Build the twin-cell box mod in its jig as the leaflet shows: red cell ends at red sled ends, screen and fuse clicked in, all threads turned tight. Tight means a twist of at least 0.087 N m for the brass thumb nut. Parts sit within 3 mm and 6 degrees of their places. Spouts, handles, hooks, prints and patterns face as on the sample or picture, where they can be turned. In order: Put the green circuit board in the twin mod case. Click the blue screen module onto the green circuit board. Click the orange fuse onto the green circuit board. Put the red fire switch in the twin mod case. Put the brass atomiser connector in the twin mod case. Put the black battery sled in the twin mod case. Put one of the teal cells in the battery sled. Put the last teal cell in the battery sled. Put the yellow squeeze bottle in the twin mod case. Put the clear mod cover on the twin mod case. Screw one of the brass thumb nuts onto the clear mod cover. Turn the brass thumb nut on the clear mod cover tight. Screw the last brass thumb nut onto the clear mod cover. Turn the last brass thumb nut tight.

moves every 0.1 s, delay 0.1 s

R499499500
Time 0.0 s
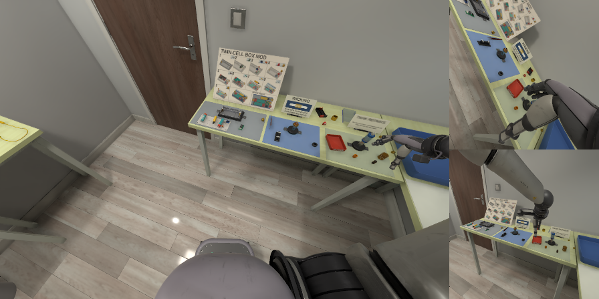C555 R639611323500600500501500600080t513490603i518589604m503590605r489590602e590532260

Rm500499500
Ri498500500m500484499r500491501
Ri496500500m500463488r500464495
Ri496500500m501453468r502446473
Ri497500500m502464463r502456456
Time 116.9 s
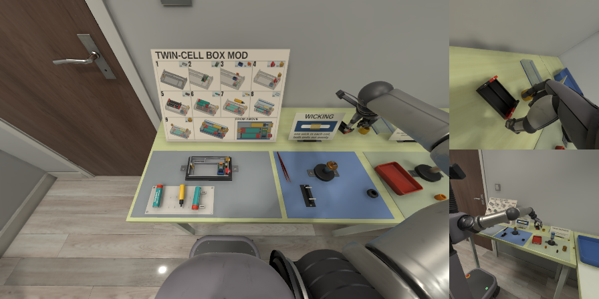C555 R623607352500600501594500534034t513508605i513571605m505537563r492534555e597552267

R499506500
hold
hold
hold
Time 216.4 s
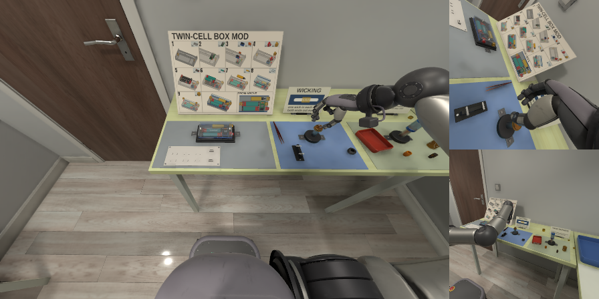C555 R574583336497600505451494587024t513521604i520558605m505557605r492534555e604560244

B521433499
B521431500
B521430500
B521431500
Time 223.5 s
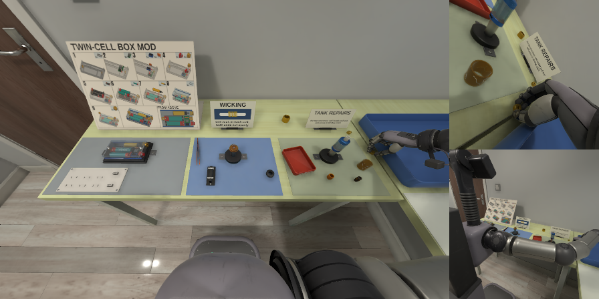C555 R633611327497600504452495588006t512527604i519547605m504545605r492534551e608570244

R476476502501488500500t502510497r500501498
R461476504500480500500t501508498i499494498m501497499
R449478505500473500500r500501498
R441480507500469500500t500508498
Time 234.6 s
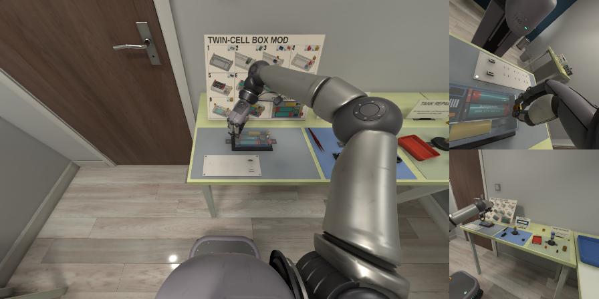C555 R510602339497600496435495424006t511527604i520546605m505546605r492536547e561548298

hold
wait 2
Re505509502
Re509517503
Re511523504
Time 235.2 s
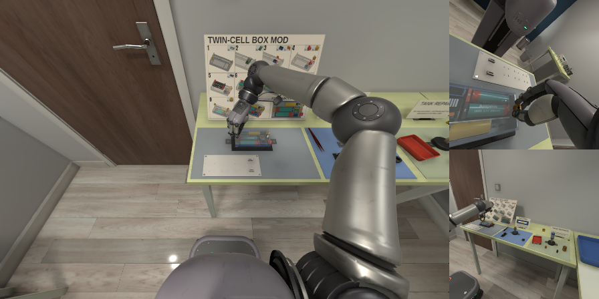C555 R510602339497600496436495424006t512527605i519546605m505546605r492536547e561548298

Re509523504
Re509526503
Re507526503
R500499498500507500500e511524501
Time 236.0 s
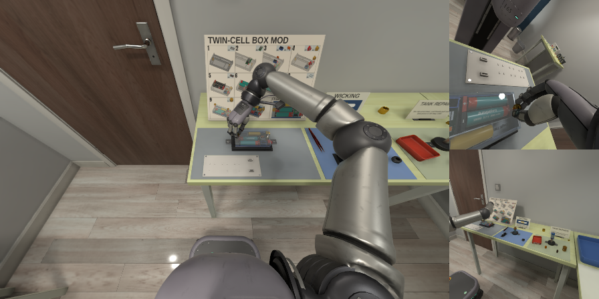C555 R510602339496600497419495442006t512527605i519546605m505546605r492536547e572562297

R500500498500569500500t502511497e543488462
R499499498500567501500
R499499498500562502500e522479471
R499499498500557502500e511476479
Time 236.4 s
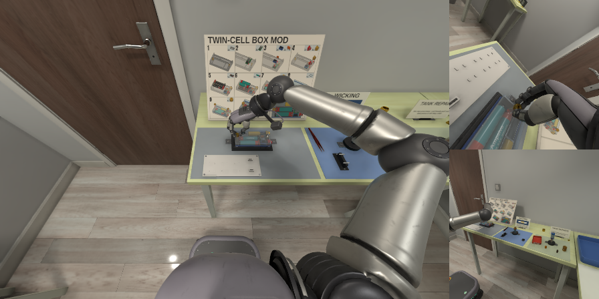C555 R510602340497600501402497518006t511528604i519547605m505547605r492536547e586558285

R499499498500554501500
R499499498500553500500
R499499498500554500500e485472501
R499500498501558500500
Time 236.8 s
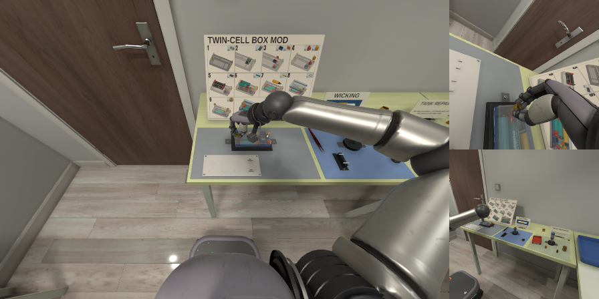C555 R510602340497600503433496574006t511528604i519547605m505547605r492536547e588549279

R499500499501563500500
R499500499501567500500
R499499499501568500500
R500499499501569499500t503510497i499492497m500492496
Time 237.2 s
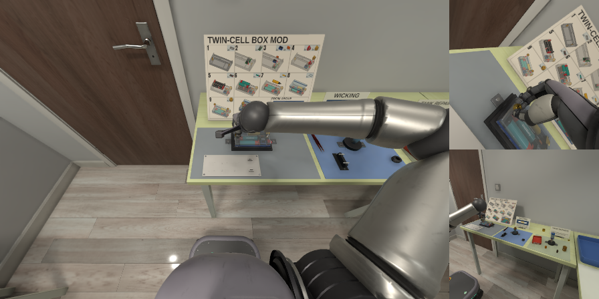C555 R510602340499600504498496600006t511528604i519547605m505547605r492536547e578539284

R500499499500569499500
R500499499500569499500e441497522
R499499499500569499500e443501518
R499499498500568499500m499494497e439495509
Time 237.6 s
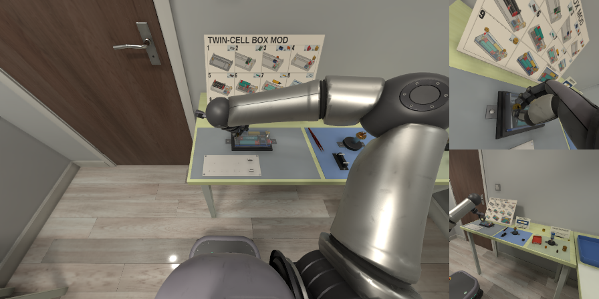C555 R510602340502600504571496570006t512527605i520546605m506546605r492536547e558534292

R499499498500568499500e435490501
R500498498500568499500e436492496
R500498499500564499500e444500497
R499498500501545500500
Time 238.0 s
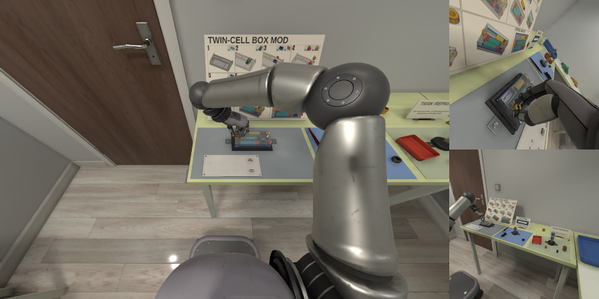C555 R510602339505600499600495497006t512527605i520546605m505545604r492536547e537532294

hold
hold
R500498499500501500500
hold
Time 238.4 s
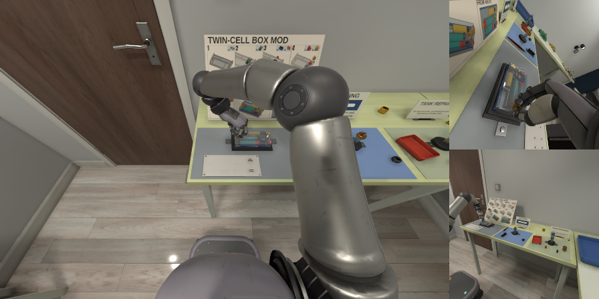C555 R510602339505600498591495458006t512527605i520546605m505545605r492536547e528533293

hold
Rt501509497i499495498m500497498
Rt500503499i500498499m500499499
Rt500499500i500501500m500501500
Rt500498500i500502500m500502500
Rt500497500i500503500m500503500
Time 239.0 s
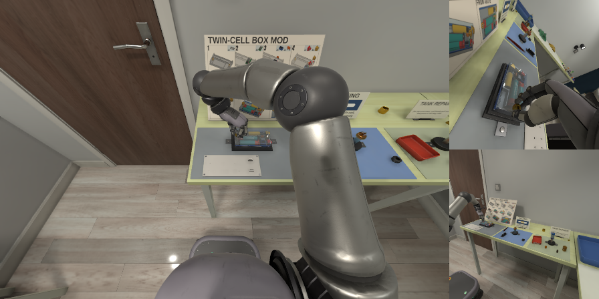C555 R510602339505600498591495458008t512526605i521547605m505546605r492536547e528533293

Rt500496500i500504500m500504500
Rt501490500i500513500m500514500r500499504
Rt501483500i500521501m500521501r500498505
Rt501477499i500526500m500527500r500498506
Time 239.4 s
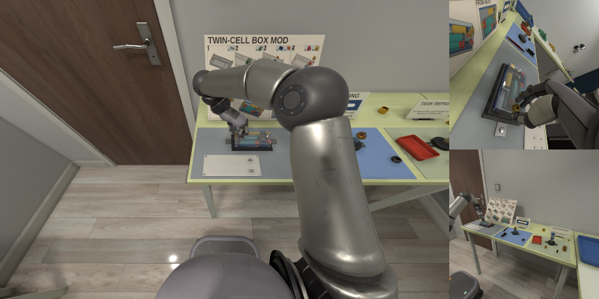C555 R510602339505600498591495458019t512521605i521552605m506552605r492536548e528533294

Rt500476499i499526500m500526500r500499504
Rt500485499r500500503
Rr500500502
hold
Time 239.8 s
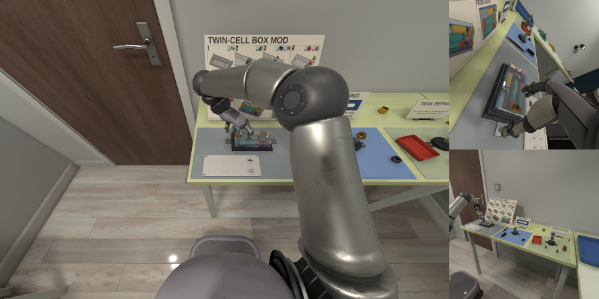C555 R510602339505600498591495458076t512494604i520584606m506583605r492534554e528533294

hold
Re497498498
R499496499
R499493499500496500500e493492493
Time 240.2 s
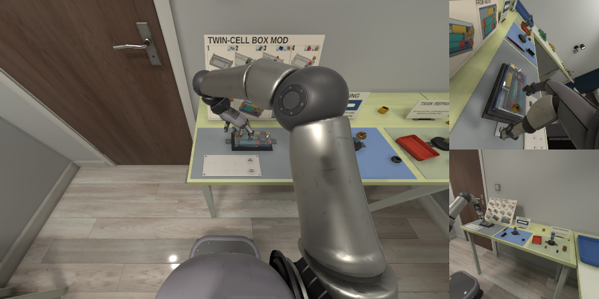C555 R510602339505600498591495458079t513493604i520586605m506585605r492534555e527533293

R498490499501478502500e497481484
R497490499501458504500e506470477
R496492497501442505500e519466473
R496494496500436505500e531468474
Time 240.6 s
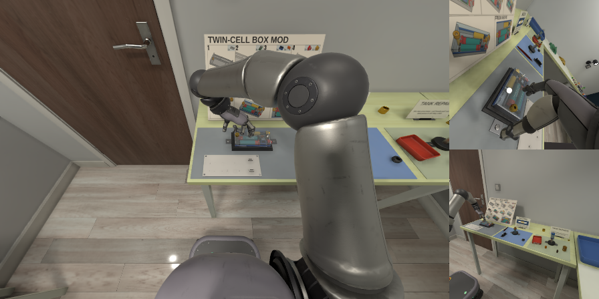C555 R510599340502600500599498486079t513493604i520586605m506585605r492534555e527528289

R497497494499434505500e540474476
R498497494498434504500e547480478
R499498493497434504500e554488481
R501498492496434503500e560496484
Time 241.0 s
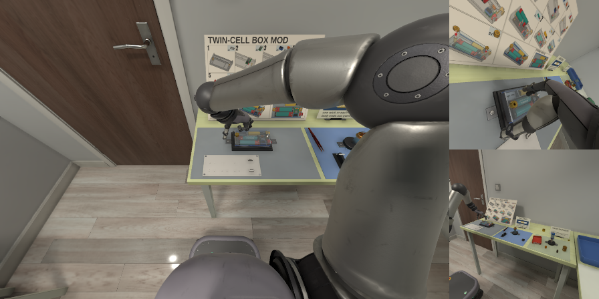C555 R509598338497600498580503560079t513493604i520586605m506585605r492534555e539518281

R503498492495435503500e565506487
R505498493495435502500e567516490
R506499495495435501500e566527494
R508499496495434500500e562536499
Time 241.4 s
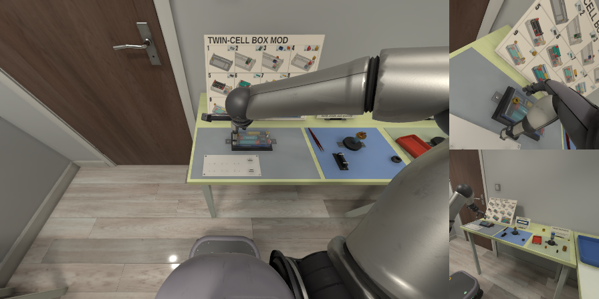C555 R510597335498600490514510598079t513493604i520586605m506585605r492534555e560519276

R509499499495434499500e554542503
R510498501496434498500e542545508
R511498504496434497500e528544514
R510498506497434496500e514540519
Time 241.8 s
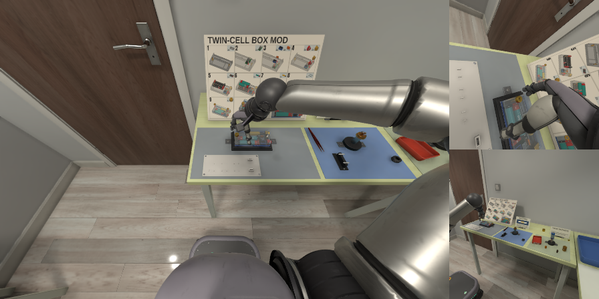C555 R513597335509599487442516580079t513493604i520586605m506585605r492534555e579532276

R509498509498433495500e500533524
R507498510499433495500e489526527
R504498512500433495500e479520530
R502498514500433495500e470515531
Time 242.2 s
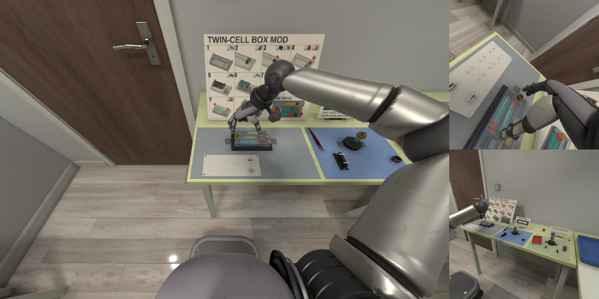C555 R517596338522598497404522515079t513493604i520586605m506585605r492534555e581544284

R498498516501433495500e463512531
R495498516502433495500e460509527
R492498515504434496500e459506524
R489498514505434496500e459504520
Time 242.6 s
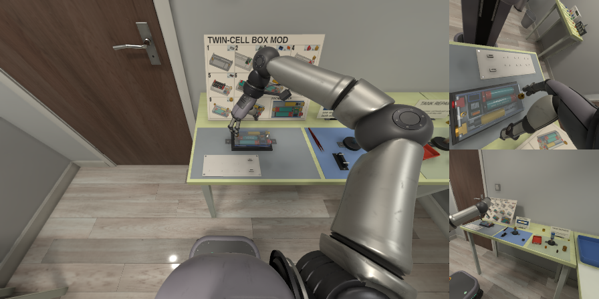C555 R517596344522596516422527443079t513493604i520586605m506585605r492534555e570549294

R485498512505434497500e461503516
R482498509505434498500e465501512
R480499505504434499500e471500508
R481499500502438500500e478499505
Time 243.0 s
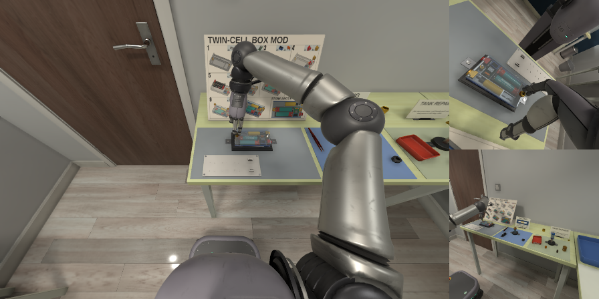C555 R511595349505594533485533407079t513493604i520586605m506585605r492534555e557550300

R486499498501456500500
R492499498500477500500
hold
hold
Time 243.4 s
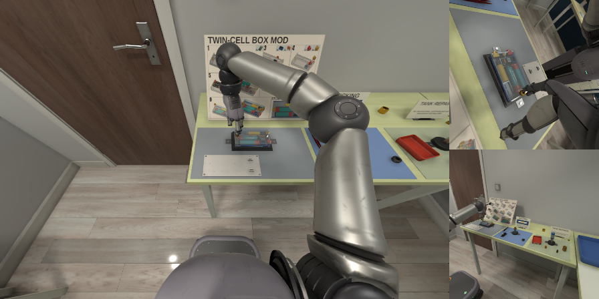C555 R507595349489594532531534411079t513493604i520586605m506585605r492534555e551550301

hold
R500503500
R501506500501504500500
R508506500501524500500
R515503500501547500500
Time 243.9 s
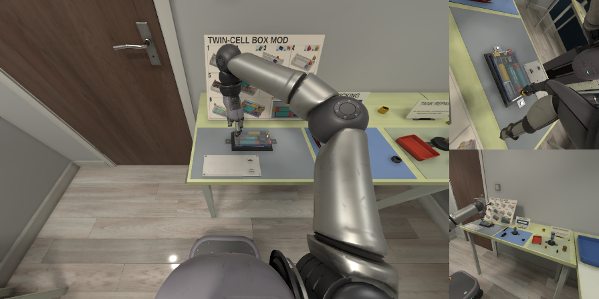C555 R507596349489594533529534411079t513493604i520586606m506585605r492534555e551550301

R520503499500565500500e526502494
R521503496500571500500m500502501e533501490
R520503492500573500500m500502501e538498486
R518503488500573500500e541493481
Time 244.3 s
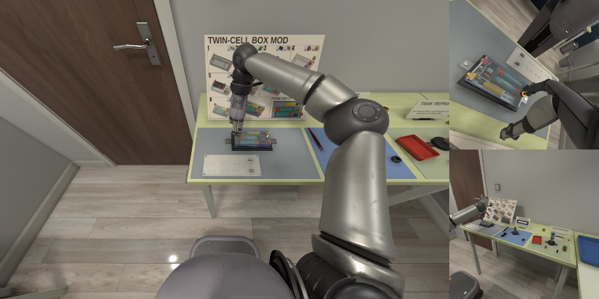C555 R514596348513594532462534414079t513493604i520585606m505585605r492534555e558550300

R515503484500573499500e541490476
R512503481500573499500e539488473
R507504479500573499500e533485472
R503504478500573500500e528482471
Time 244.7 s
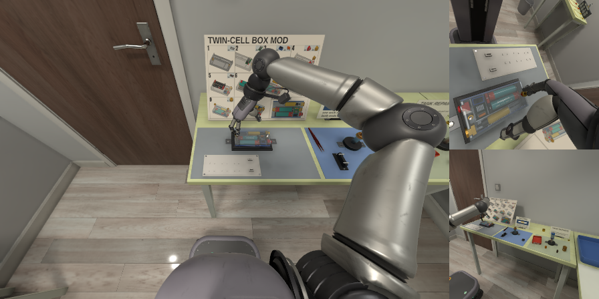C555 R519596342532594511410534472080t513493604i520585606m505587605r492534555e572547293

R498504478499574500500e519478473
R493504478499574500500m501498502e509474475
R488504480499573499500e497469480
R485504483499573499500m500497502e485466484
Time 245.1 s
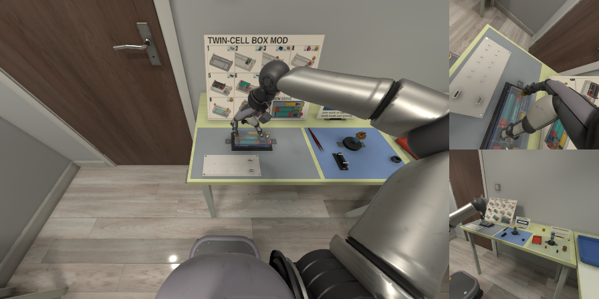C555 R518596335528594483420533550080t513493604i520585606m506588605r492534555e579540283

R482504487498573499500e473463489
R480505490498573500500m500496501e462463493
R479505495498574500500m500495501e452465498
R479505499498574500500e446470501
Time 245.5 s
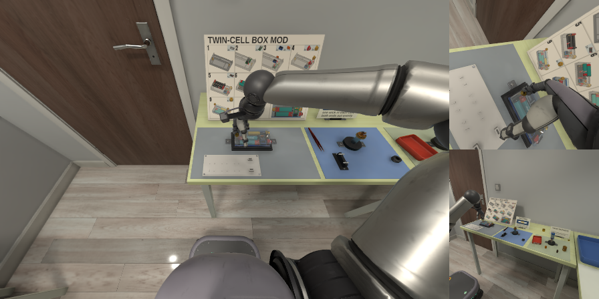C555 R511596330505595468485533593080t513493604i520585606m506588605r492534555e572527278

R479504504498574500500m500495501e442478505
R481504509498573500500e442486508
R483504513499573500500m499497501e444494510
R486504516499573500500e448502513
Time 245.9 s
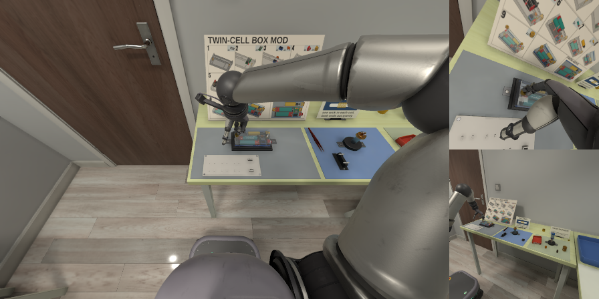C555 R504596333478594475561533572079t513493604i520585606m507584605r492534555e554519279

R490503518499574501500e454508515
R494503519499574501500m498500501e461514517
R498503520499573501500e468517517
R501503519499569501500m498501501e476519517
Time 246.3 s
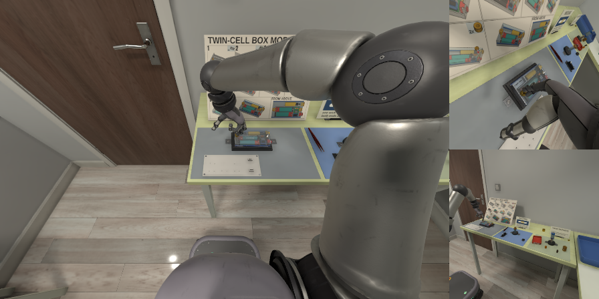C555 R501596340466594501594534501078t513493604i520585606m506583606r492534555e538520283

R502499513500549501500m498502501
R500496505500523501500m498503500
R497496494500485501500
R495497486500456501500e514487489
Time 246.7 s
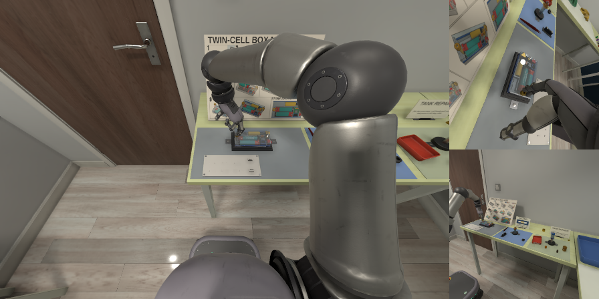C555 R501596344471594517582534454079t513493604i520585606m504585606r492534555e531524287

R496498480500436500500m501500500e524483485
R499499478500429500500e532485484
R504499478500428500500e539488484
R508500479500428500500e545493486
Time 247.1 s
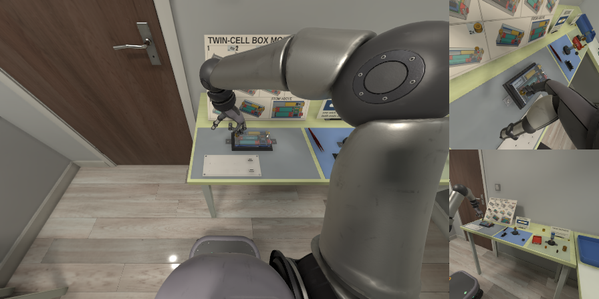C555 R500596338467594493592534520079t513493604i520585606m505585606r492534555e538520283

R512499481500428500500e550499489
R515500484500428500500m500500499e554506491
R518500488500428500500e557515494
R520500493500428500500e557523497
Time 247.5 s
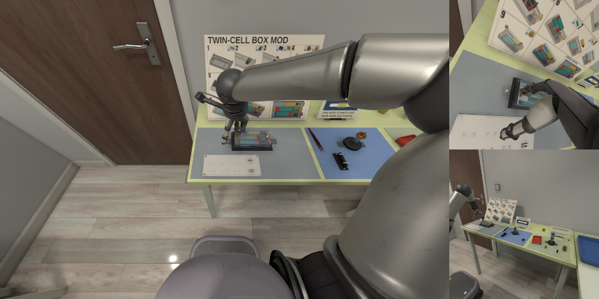C555 R505595331483594470545534583079t513493604i520585606m505585605r492534555e554518278

R522500498500428499500e553530501
R522500502500428499500e547535504
R520500507500427499500e537537508
R518500511500427500500e527537511
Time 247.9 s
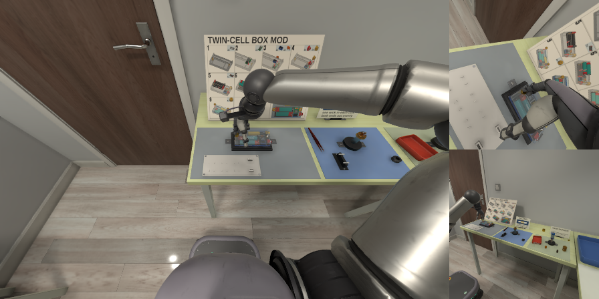C555 R513595330512594468467534588079t513493604i520585606m505585605r492534555e572527278

R515500515500427500500e514534516
R512500518500427500500e503530520
R507499520500427500500e492527525
R502499521500427500500e483523527
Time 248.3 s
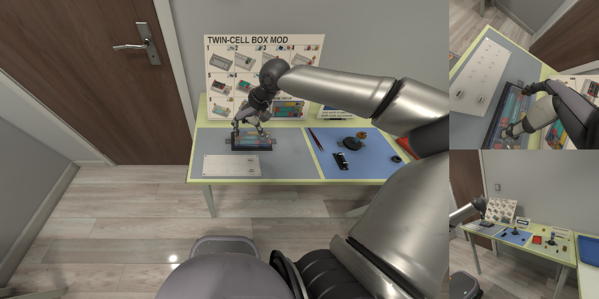C555 R519595336532594488412534533079t513493604i520585606m505585605r492534555e579539283

R497499521500427500500e474519529
R493500521501427500500e467516529
R488500519501427500500e462513527
R485500516501427500500e460511524
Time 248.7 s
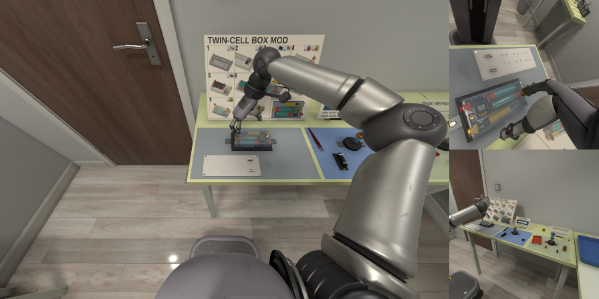C555 R519596344530594516418534454079t513493604i520585606m505585605r492534555e571547292

R481499512501428500500e459508521
R479499509500428500500e461505515
R478499504500428500500e466503511
R478499500500431499500e473500506
